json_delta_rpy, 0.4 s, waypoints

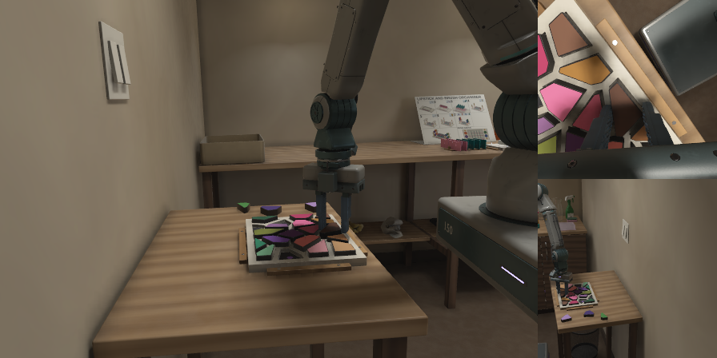R 373 -128 35, 0 0 -100, -89 46 0, 36. Base. Camera 494 641 288, 1 -98 -20, -100 0 -3

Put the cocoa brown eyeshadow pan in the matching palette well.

{"arm": {"position": {"x": -0.4, "y": 0.8, "z": -4.3}, "grip": 0.27}}
